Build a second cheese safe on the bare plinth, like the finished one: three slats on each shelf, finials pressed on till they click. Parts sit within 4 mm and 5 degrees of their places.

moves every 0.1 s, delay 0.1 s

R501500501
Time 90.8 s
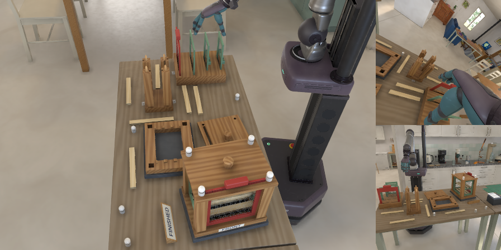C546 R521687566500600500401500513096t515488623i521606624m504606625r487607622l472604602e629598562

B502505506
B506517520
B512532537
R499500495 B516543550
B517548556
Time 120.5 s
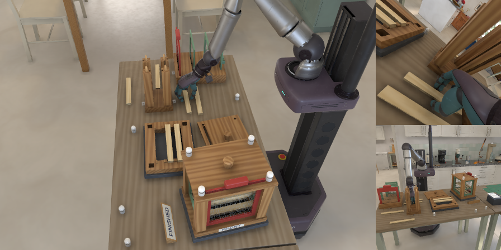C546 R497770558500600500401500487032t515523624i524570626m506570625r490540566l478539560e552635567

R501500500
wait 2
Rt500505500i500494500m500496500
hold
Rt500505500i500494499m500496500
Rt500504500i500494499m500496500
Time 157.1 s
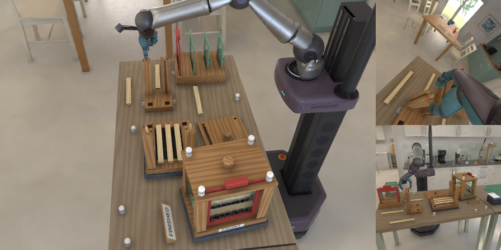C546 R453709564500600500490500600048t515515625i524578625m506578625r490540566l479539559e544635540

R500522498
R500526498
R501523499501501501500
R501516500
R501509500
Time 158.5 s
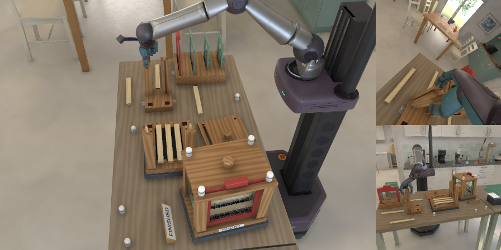C546 R452720563500600500491500600048t515515625i524578625m506578625r490540566l479539559e542639539

hold
R502500500
hold
hold
hold
Rt500505500i500495500m500495500
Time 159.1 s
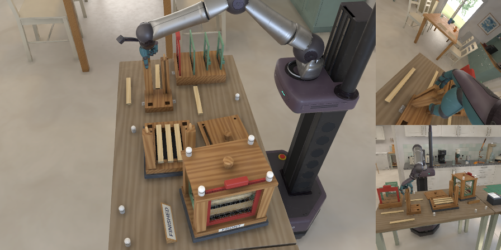C546 R453721562500600500491500600048t515515625i524578625m506578625r490540566l479539559e542639539

hold
Rt500505500i500495500m500495500
Rt500505500i500496500m500495500
Rt500504500i500496500m500495500
Rt500505500i500496500m500495500
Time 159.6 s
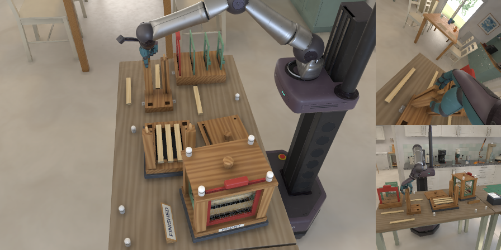C546 R453720563500600500491500600034t515522625i524571625m506571625r490540566l479539559e542639539

Rt500505500i500496500m500495500
Rt500500499i500496500m500501500
Rt500506499i500498500m500498499
Rt501515497i499495499m500494498r500501498l500500498
Rt502523494i499492498m500490497r500500497
Ri499490497m500489496l501500497
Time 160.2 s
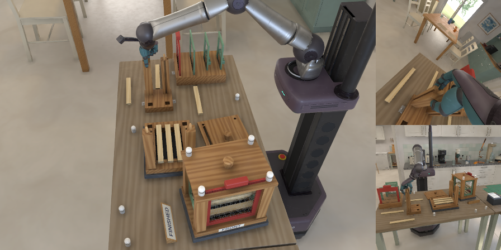C546 R453720563500600500491500600030t515524625i524569626m506569625r490541565l479539558e542639539

R501498500t502522494i499488497m500488496r500500497
R501496500r500500497l501501498
R501492500l500500498
R501487501r500500497l500500498
R502479500
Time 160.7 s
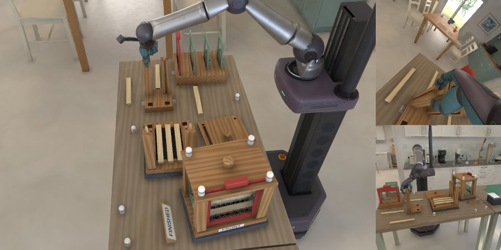C546 R452719562500600500491500600029t515525625i524568625m507569625r490540561l479540555e542638539

R503470499500498500500t502522493r500501497l500501498
R505465495500496500500
R509466490500492500500
R513472486500488500500r500501499l500501498e519475502
R515480482500485500500
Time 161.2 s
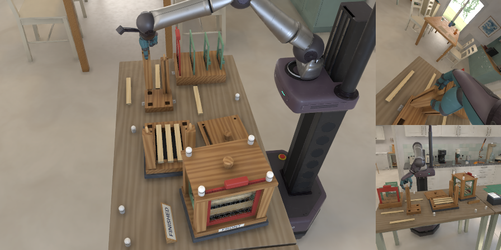C546 R454707560500600501485499599029t515525624i524568625m507569625r490541557l478541552e548630538

R517487481500483500500
R518493479499483500500r499501499
R519495477499481500500
R521496475500480500500
R522496474500478500500
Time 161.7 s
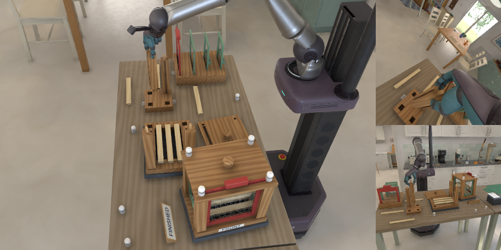C546 R461702551500600500459500591029t515525624i524568625m507569625r490542556l478542551e559619539

R523496473500477500500
R523496473500477500500
R523496473500477500500
R523496472500478500500
R523495473500478500500
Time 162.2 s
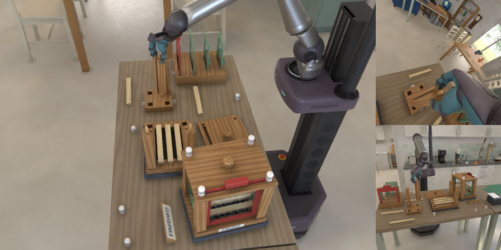C546 R471701539500600500431499572029t515525624i524568625m507569625r490542556l478542551e571610538

R523495473499477500500
R522496473499477500500e522489506
R522496473500477500500e521490507
R523496473500477500500
R523496473500477500500
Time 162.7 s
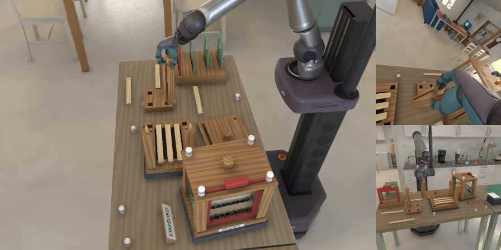C546 R480700526499600500410499544029t515525624i524568625m507569625r490542556l478542551e582605540

R523496473499477499500
R522496473499477500500
R522497473500478500500
R522503474500478500500
R522510475500479500500
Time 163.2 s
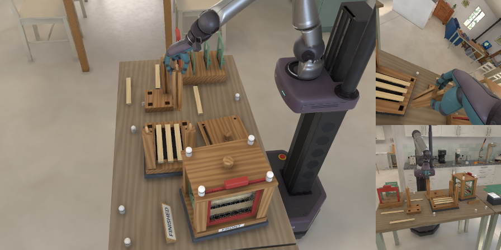C546 R489699514500600500401500511029t515525624i524568625m507569625r490542556l478542551e589602541

R517517480499483500500
R512522487499489500500
R507521493
R504516498500498499500
R501509500500499500500
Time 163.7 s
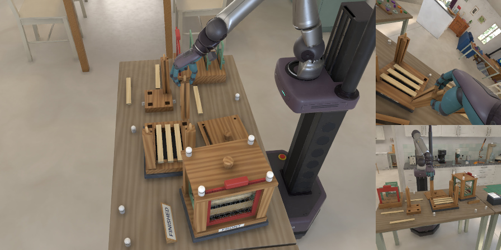C546 R495707507500600500400500491029t515525624i524568625m507569625r490542556l478542551e587603542

R501504501t503522494r500501500
R501502501
hold
hold
hold
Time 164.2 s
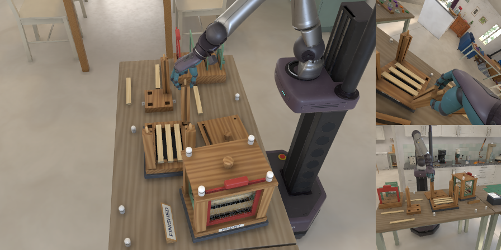C546 R495709507500600500400500490029t516525624i524568625m507568625r490543556l478542551e586603541

R500501501501501500500
R499502502
R499503501
R500503502
R501503501500500501500
